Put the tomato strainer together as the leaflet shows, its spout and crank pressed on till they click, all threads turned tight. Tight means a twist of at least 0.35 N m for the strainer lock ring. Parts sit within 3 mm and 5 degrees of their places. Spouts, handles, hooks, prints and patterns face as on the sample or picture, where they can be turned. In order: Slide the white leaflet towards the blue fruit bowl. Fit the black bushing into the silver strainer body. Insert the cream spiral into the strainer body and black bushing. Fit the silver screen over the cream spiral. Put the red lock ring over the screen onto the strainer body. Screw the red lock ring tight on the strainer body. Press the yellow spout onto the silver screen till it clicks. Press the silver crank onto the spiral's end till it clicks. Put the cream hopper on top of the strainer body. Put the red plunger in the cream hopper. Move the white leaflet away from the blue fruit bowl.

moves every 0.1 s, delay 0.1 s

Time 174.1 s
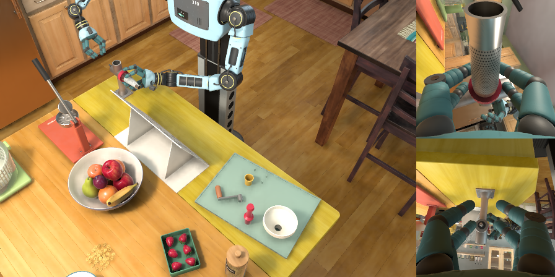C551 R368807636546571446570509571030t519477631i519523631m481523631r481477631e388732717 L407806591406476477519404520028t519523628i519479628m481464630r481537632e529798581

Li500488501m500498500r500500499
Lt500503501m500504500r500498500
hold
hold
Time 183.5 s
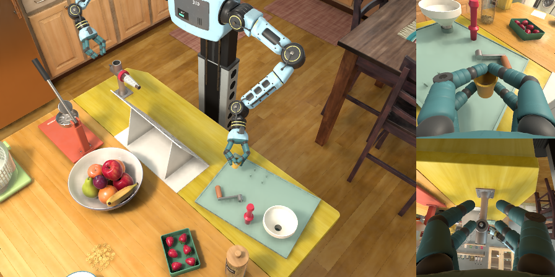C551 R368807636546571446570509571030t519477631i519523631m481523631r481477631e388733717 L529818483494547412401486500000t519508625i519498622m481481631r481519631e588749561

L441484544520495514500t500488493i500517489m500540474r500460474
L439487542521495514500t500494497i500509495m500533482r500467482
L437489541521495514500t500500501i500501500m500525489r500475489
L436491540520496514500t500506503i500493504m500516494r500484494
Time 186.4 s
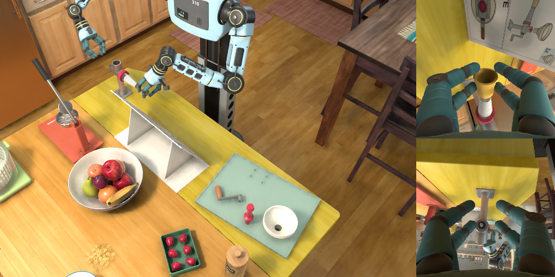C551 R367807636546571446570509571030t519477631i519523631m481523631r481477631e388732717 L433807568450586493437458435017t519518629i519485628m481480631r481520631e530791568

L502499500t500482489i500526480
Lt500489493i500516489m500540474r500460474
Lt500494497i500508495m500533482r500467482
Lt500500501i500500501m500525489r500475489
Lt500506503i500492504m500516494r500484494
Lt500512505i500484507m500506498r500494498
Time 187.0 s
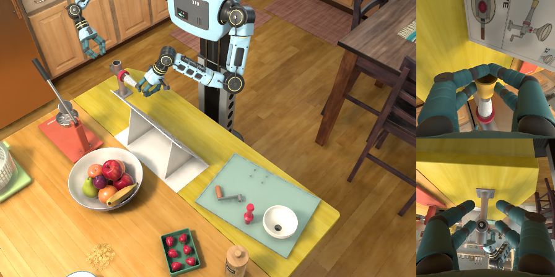C551 R368807636546571446570509571030t519477631i519523631m481523631r481477631e388732717 L433807568450586493437458435000t519509625i519498621m481481630r481519631e530791568

Lt500512504i500483506m500504499r500496499
Lt500497498i500503498m500520492r500480492
Lt500479489i500527483m500538479r500463479
Lt500471483i500538472m500546467r500454467
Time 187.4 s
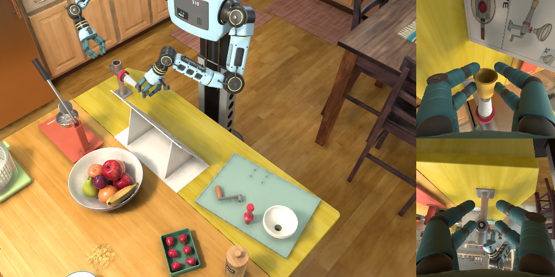C551 R368807636546571446570509571030t519477631i519523631m481523631r481477631e388732717 L433807568450586493437458435018t519519630i519485628m481480631r481520631e530791568

Lt500480488i500528479
Lt500488494i500517490m500540474r500459474
Lt500494497i500509495m500534481r500466481
Lt500499500i500501500m500526488r500474488
Lt500505503i500493504m500517494r500483494
Lt500511505i500484507m500507498r500493498
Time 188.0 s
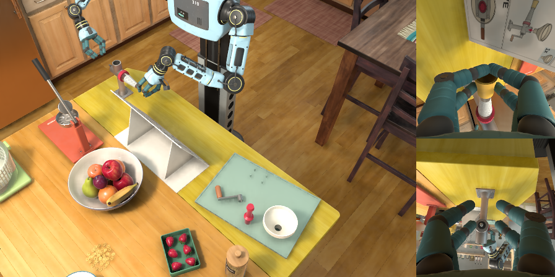C551 R368807636546571446570509571030t519477631i519523631m481523631r481477631e388732717 L433807568450586493437458435000t519509625i519498622m481481630r481519631e530791568

Lt500512505i500482507m500503499r500496499
Lt500497499i500503499m500520492r500480492
Lt500479489i500527483m500538478r500462478
Lt500471482i500538471m500547466r500454466
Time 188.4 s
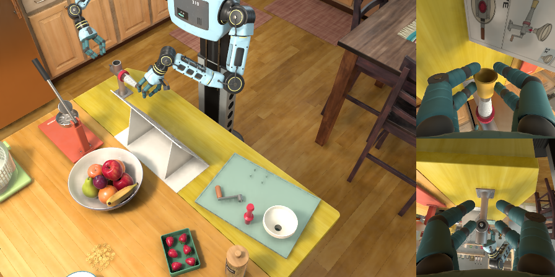C551 R368807636546571446570509571030t519477631i519523631m481523631r481477631e388732717 L433807568450586493437458435010t519515629i519489627m481480631r481520631e530791568

Lt500480487i500528478
Lt500488493i500517488m500541473r500459473
Lt500494497i500509495m500534481r500466481
Lt500500501i500501500m500526488r500474488
Lt500506503i500493504m500517494r500483494
Lt500511505i500485507m500507498r500493498
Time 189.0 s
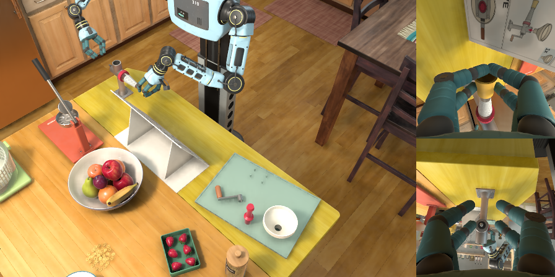C551 R368807636546571446570509571030t519477631i519523631m481523631r481477631e388732717 L433807568450586493437458435000t519510626i519497622m481481631r481519631e530791568

Lt500512504i500483506m500504499r500496499
Lt500497499i500503499m500520492r500480492
Lt500480490i500526484m500537479r500463479
Lt500471482i500538471m500547466r500454466
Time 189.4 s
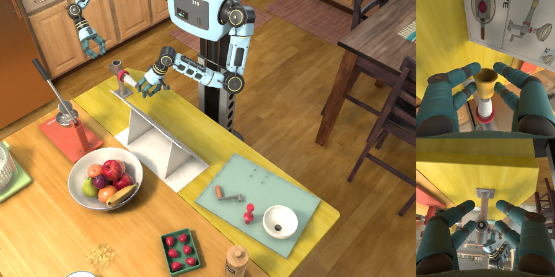C551 R368807636546571446570509571030t519477631i519523631m481523631r481477631e388732717 L433807568450586493437458435010t519515629i519489627m481480631r481520631e530791568

L501500501499500500500t500480487i500528478
L500500502498500499500t500489494i500516490m500540475r500461475
L499499503497499498500t500495498i500507496m500533483r500468483
L498499504496498496500t500501501i500500501m500524489r500476489
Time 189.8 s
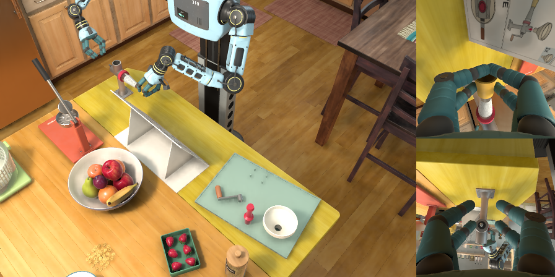C551 R368807636546571446570509571030t519477631i519523631m481523631r481477631e388732717 L433807568450587492436458435000t519508625i519499621m481481631r481519630e529791568

L497499505495498496500t500507503i500491504m500515495r500485495
L496499506496498496500t500512505i500483507m500505499r500495499
L496499506497498497500t500511504i500483506m500504499r500497499
L496499505t500493497i500508496m500524489r500476489
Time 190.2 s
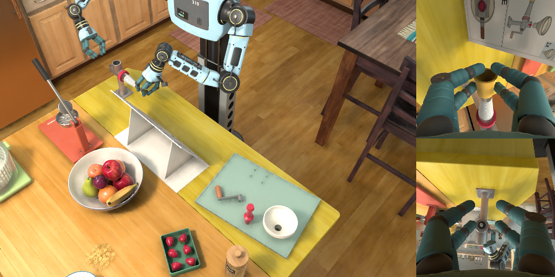C551 R367807636546571446570509571030t519477631i519523631m481523631r481477631e388732717 L431807570455588486436457436013t519517629i519488627m481479631r481520631e525790568

L497499505t500476487i500531480m500541475r500460475
L498499504t500472482i500538471m500546466r500454466
L499499503t500483489i500525481r500455467
Lt500490494i500515490m500539475r500460475
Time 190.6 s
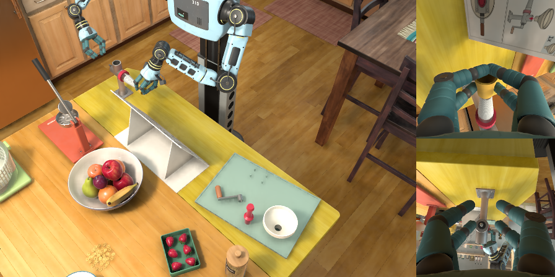C551 R368807636546571446570509571030t519477631i519523631m481523631r481477631e388732717 L429807571456589485436458436000t519508624i519499621m481481630r481519630e522790569

L500500502t500495498i500507496m500532483r500467483
Lt500501502i500499501m500524490r500476490
Lt500507504i500491505m500515495r500485495
Lt500513505i500483507m500505499r500495499
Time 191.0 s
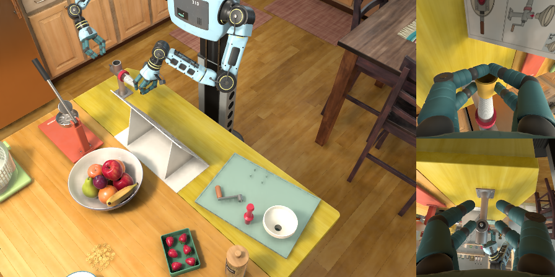C551 R368807636546571446570509571030t519477631i519523631m481523631r481477631e388732717 L429807572456589485436457436000t519509626i519498622m481481630r481520631e522790569

L502499500t500511504i500484507m500503499r500496499
Lt500493497i500508496m500524490r500475490
Lt500476487i500531480m500540475r500459475
L501499501t500471483i500538471m500546467r500453466
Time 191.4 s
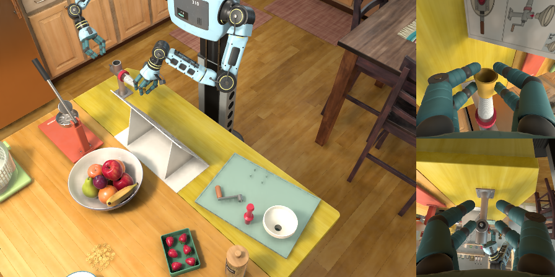C551 R368807636546571446570509571030t519477631i519523631m481523631r481477631e388732717 L429807572456589485436457436008t519514628i519490626m481481631r481520631e522790569

Lt500483489i500524481m500545467r500454467
L500500502t500490495i500515491m500538476r500461476
L499500503t500496498i500507496m500531483r500468483
L498500504t500502501i500499501m500523490r500476489
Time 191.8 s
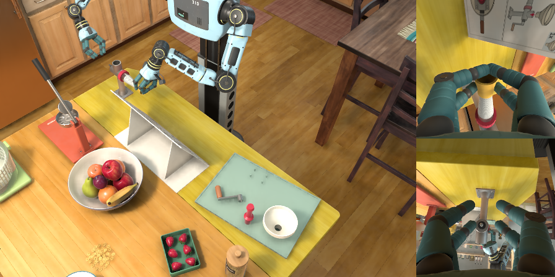C551 R368807636546571446570509571030t519477631i519523631m481523631r481477631e388732717 L429807572456589485436457436000t519508625i519498622m481481630r481519631e522790569

L497499505t500507503i500491504m500514495r500485495
L495499507t500513505i500482507m500504499r500495499
L494499508t500509504i500486506m500505498r500494498
L493500508t500491496i500510495m500525488r500474488
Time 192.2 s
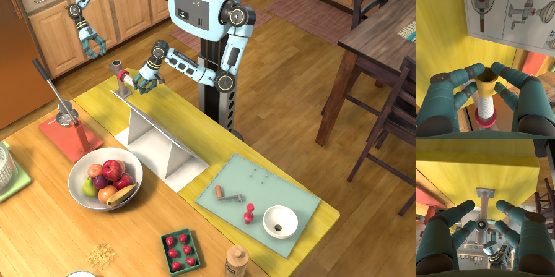C551 R368806636546571446570509571030t519477631i519523631m481523631r481477631e388732717 L428807573456589485436457436014t519518629i519488627m481480631r481521631e520790570

L494499507t500475487i500532479m500541474r500458473
L494499508t500473484i500536473m500546467r500453466
L494499509t499478487i500523483r500455468
Li500516489
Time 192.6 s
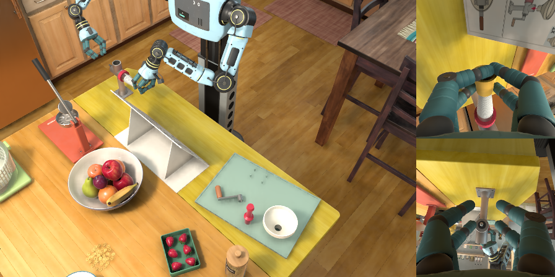C551 R368806635546571446570509571030t519477631i519523631m481523631r481477631e388732717 L427807573456589485436458436000t519511626i519503619m481480630r481518630e519790570

Lt499479488i500517488
Lm500545468r500456468
Li500517488
Lt499480489m500545469r500456469
Li500518488r500457469
Li500517489m500544470r500457470
Lt500481489m500543471r500458471
Lt500482490i500515490m500542473r500459473
Lt499483491i500514492m500540475r500461475
Lt499484492i500513493m500539476r500462476
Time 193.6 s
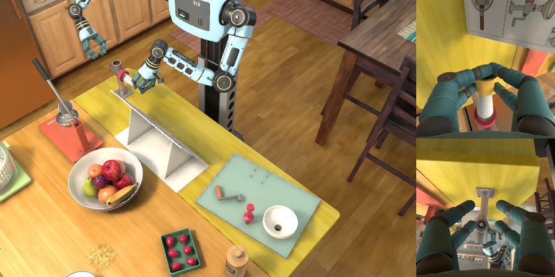C551 R368806636545571446570509571030t519477631i519523631m481523631r481477631e388732717 L427807573457589484437457435000t519510627i519502620m481480630r481518630e519790570

L493499509m500539477r500462477
Lt499485492i500512494m500538478r500464478
L493499510t499486493i500510495m500536480r500465480
L492500510t499487493i500509495m500535481r500466481
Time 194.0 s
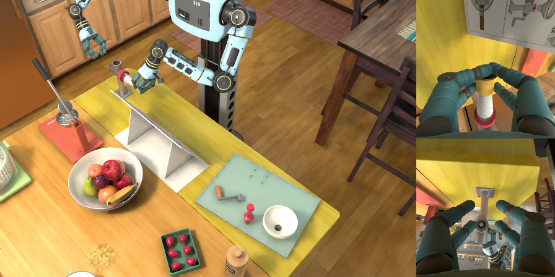C551 R368806635545571446570509571030t519477631i519523631m481523631r481477631e388732717 L427807573457589484437457435000t519510627i519502621m481480630r481518630e518790570

Lt499488494i500508496m500534482r500467482
L493499510i500508497m500533483r500468483
L494499509i500507497
L495499507t499489494r500469483
L497500506m500532484r500469484
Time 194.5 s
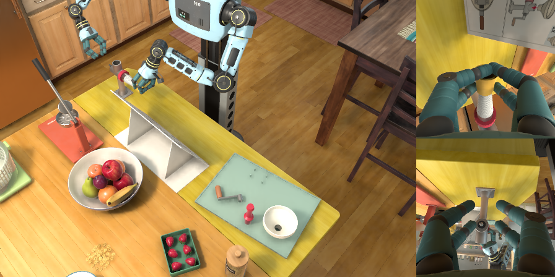C551 R368806635545571446570509571030t519477631i519523631m481523631r481477631e388732717 L427807573457589484437457435000t519510627i519502621m481480630r481519630e518790570

L499500503t499489495i500506497
L500500501
L501500500r500469484e503502501
L502500499i500506498m500531485
